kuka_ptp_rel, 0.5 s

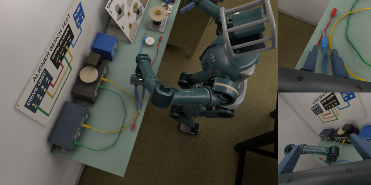R joints 80 31 -18 131 -108 83 59, 371 -63 398, 62 77 -13, 68 -62 -39, 110. L joints 116 29 -129 101 -85 108 162, 427 294 48, -15 73 -66, 98 20 -1, 29. Torso joints 316. Base. Camera 312 725 1229, 10 -36 -93, -95 -30 2

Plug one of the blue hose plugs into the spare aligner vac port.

R: PTP_REL {A1 0.07, A2 -0.04, A3 -0.05, A4 0.01, A5 -0.03, A6 0.03, A7 0.05}
L: PTP_REL {A1 -2.27, A2 -0.31, A3 -0.45, A4 -3.09, A5 0.39, A6 -0.42, A7 1.30}
L: GRIP(23.3)
